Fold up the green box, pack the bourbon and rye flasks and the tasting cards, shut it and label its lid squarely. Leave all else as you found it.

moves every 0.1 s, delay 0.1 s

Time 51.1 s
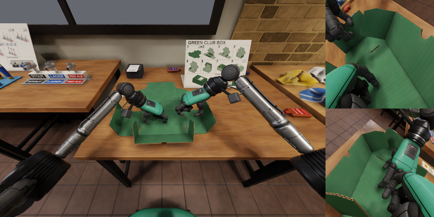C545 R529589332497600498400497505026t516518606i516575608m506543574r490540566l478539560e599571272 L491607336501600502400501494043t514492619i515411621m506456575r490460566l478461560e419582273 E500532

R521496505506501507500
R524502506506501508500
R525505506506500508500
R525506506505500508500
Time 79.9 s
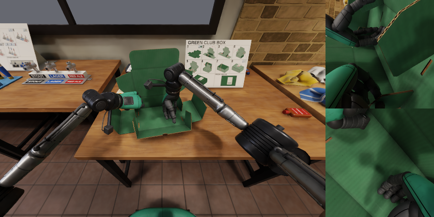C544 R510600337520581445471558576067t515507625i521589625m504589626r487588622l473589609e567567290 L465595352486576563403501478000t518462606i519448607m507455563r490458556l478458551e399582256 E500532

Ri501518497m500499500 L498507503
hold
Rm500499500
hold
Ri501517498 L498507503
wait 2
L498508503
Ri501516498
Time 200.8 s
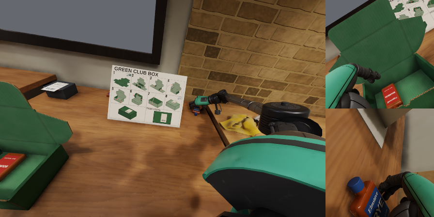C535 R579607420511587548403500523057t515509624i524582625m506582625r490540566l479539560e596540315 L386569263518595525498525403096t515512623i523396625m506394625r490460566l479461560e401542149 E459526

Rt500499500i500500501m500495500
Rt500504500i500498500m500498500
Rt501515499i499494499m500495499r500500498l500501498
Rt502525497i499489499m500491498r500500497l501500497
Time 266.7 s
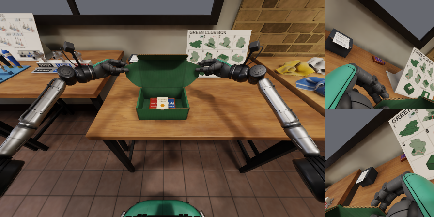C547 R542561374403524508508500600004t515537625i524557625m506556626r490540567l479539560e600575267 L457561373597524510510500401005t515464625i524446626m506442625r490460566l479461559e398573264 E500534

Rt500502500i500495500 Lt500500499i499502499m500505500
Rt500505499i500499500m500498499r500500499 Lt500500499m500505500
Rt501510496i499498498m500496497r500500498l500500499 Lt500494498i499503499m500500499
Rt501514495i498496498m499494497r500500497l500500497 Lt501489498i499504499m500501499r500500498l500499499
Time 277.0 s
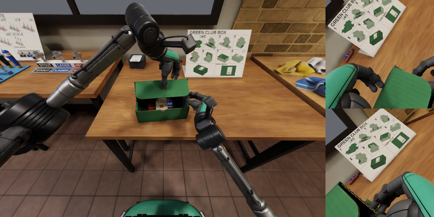C547 R528579345443524578581499559002t515538625i524555625m507555626r490543556l478542551e580602229 L507559345502600504449504414058t514490625i523417625m506417625r490460566l478461560e424552292 E500534

Rt499512496i500497499m499493497 L500501500500500500500
Rt499504499i500499500m500498499
Rt500499500i500501500m500501500
Rt500499500
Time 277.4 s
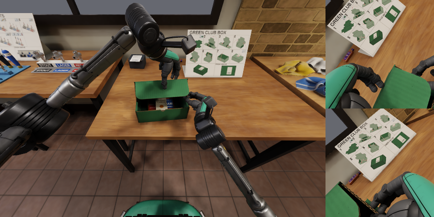C547 R528579345443524578581500559004t515537625i524556626m507555626r490543556l478542551e580602229 L507559345502600504449504414058t514490624i523417625m506417625r490460566l478461560e424552292 E500534

Rt500498500i500502500m500502500 Lt502499500
Rt500498500i500503500m500503500
Rt500495500i500506500m500507500r500499501l500499501
Rt500491500i500511500m500511500r500498504
Rt500487500i500514500m500514500r500499503l501498505
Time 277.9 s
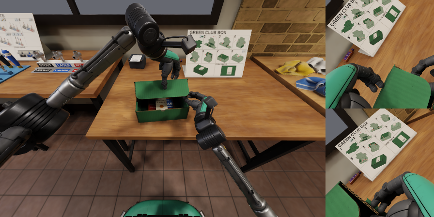C547 R528579345442524578580500560014t515532625i524561626m507561626r490542557l478541551e580602229 L507559345502600504449504414058t516490624i523417625m506417625r490460566l478461560e424552292 E500534

Rt500484500i500516500m500516500r500499506l501499504
Rt500483499i500516500m500516500r500499505
Rt500483499i500516499m500516499r500499505l500500502 Lt500499499
Rr500500502
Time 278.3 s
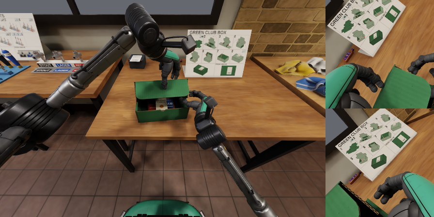C547 R528579345442524578580500560048t515516625i524579626m507579626r490540563l478540556e580602229 L507559345502600504449504414058t516490624i523417625m506417625r490460566l478461560e424552292 E500534

Ri500505500r500500502l500500502 Lt500498500
hold
Rl501500502
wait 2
R501500499499498500500
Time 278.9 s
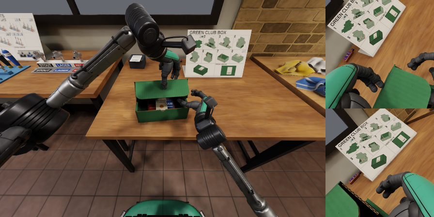C547 R528579345442524578580500560070t515504624i524589625m507589625r490540566l479539559e580602229 L507559345502600504449504414058t516490624i523417625m506417625r490460566l478461560e424552292 E500534

R507499493495490496500 Lt499498500
R513496488491483491500
R517491492487482487500e562461520
R518489499485485483500e553457532
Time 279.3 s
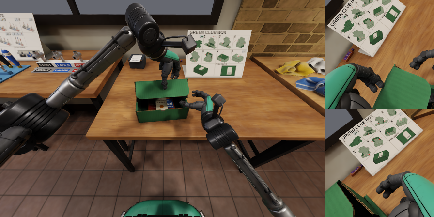C547 R531579341433536565569499572070t515504624i524589625m507589625r490540566l479539559e598593233 L507559345502600504449504414058t515490624i523417625m506417625r490460566l478461560e424552292 E500534

R518488505485487480500e540458535
R516489508488486479500
R513491510493482480500
R510494512497478483500
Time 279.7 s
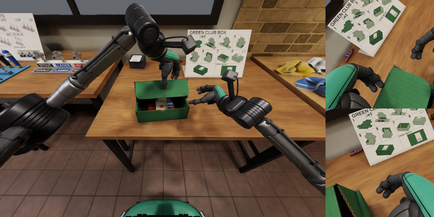C547 R537576342436563545555497583070t515504624i524589625m507589625r490540566l479539559e610580244 L507559345502600504449504414058t515490624i523417625m506417625r490460566l478461560e424552292 E500534

R507496514501476486500
R505497515504475488500 Lt499498501
R504498514506475489500
R504498514507474490500
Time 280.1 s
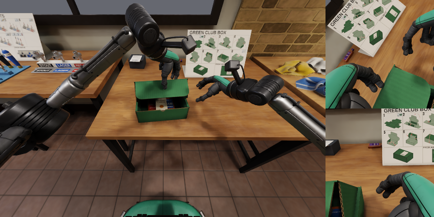C547 R541574348442578522517486597070t515504624i524589625m507589625r490540566l479539559e616567251 L507559345502600504449504414057t515489625i523417625m506417625r490460566l478461560e424552292 E500534

R502499514506474491500 Lt499499500
R502499515506474490500
R501500514506474490500 Lt500499499i500502500m500501500
R501499514506474490500 Lt500494499i500504500m500504500r500499498l501500498
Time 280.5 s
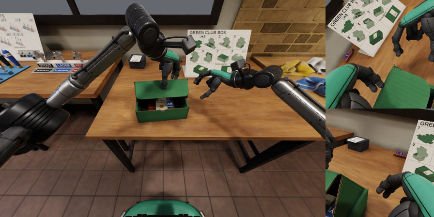C547 R543574354448585508477478595070t515504624i524589625m507589625r490540566l479539559e613565259 L507559345502600504449504414057t515489625i523417625m506417625r490460566l478461560e424552292 E500534

R501499513506475490500 Lt501492499i500505500m500505500r500500497
R502499513507475489500 Lt500494500i500503500m500503500r500500497l501500497
R501500514507474489500 Lt500495500i500505500m500503500r500500497
R500499515506474489500 Lt500497500r500500497l500500498
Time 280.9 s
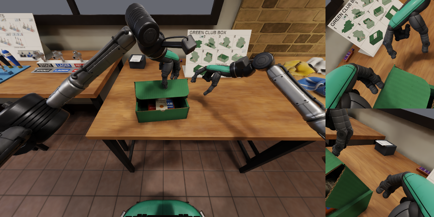C547 R544574359461592498441476577070t515504624i524589625m507589625r490540566l479539559e605563271 L507559345502600504449504414051t515486624i523419626m506421625r490460563l479461557e424552292 E500534

R497499515506475489500 Lt500498500i500504500m500501500r500499498l500499498
R495499516506475488500 Lt500499500l500499499
R489501520506476487500 Li500502500m500499500r500499501l500500501
R481502524506478487500 Lr500500502
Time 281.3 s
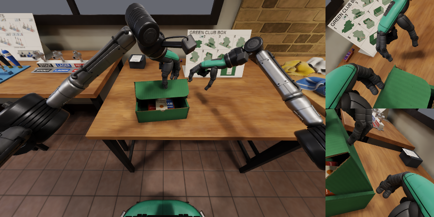C547 R543575366478597494413484547070t515504624i524589625m507589625r490540566l479539559e592556285 L507559345502600504449504414050t516486625i523420626m506423625r490459561l479460555e424552292 E500534

R469504527506485487500 Lt499500500r500500502l500501502
R461507528505492488500 Lr500500502
R464516522504496491500
R472525515503498494500 Ll500500501
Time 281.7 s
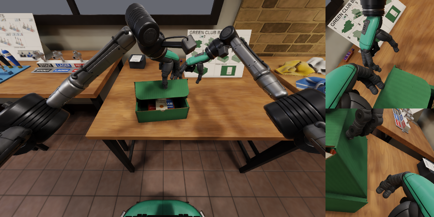C547 R530577377496600498404497528070t515504624i524589625m507589625r490540566l479539559e571546296 L507559345502600504449504414050t516486625i523420626m506422625r490459563l478461557e424552292 E500534

R481532507 Lm500499500r500500501
R487533502
R494522500
R498507500
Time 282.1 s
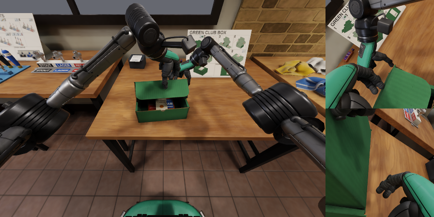C547 R522590380500600500404500526070t515504624i524589625m507589625r490540566l479539559e565549296 L507559345502600504449504414051t515487625i523420626m506421625r490459564l478461558e424552292 E500534

hold
Ll501500501
R500500499
R500500496
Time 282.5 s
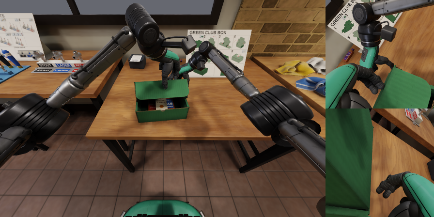C547 R522591380500600500404500527070t515504624i524589625m507589625r490540566l479539559e566549296 L507559345502600504449504414051t515487625i523420626m506421625r490459564l479461558e424552292 E500534

R501499492 L500501500501500500500
R501499490 L499507499504495498500
R502500490 L498513498508491496500
R501500493 L498516499512494494500t500499500
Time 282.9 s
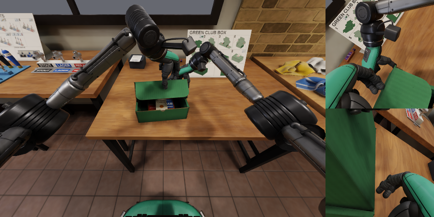C547 R522591376500600500404500527070t515504624i524589625m507589625r490540566l479539559e571553294 L507561345504600508454508412051t515487625i523421626m506421625r490459564l479461559e422555291 E500534

L498517502513498493500t500501500i500497500m500497500r500501501l500500501e480517486
L498519507510500495500t500502500i500495500m500496500
L498520510506500497500r500500501
R500501501 L499520505506500497500
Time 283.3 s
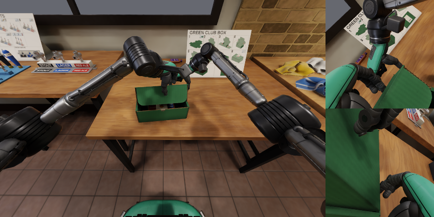C547 R523591375500600500404500527070t515504624i524590625m507589625r490540566l479539559e572554294 L506568347511597523458525413059t516492624i523418626m506418625r490460565l479461560e417561286 E500534

L499518499507500496500t498497500
L499511498506500497500t497495500
Ri500499500
Lt497494500
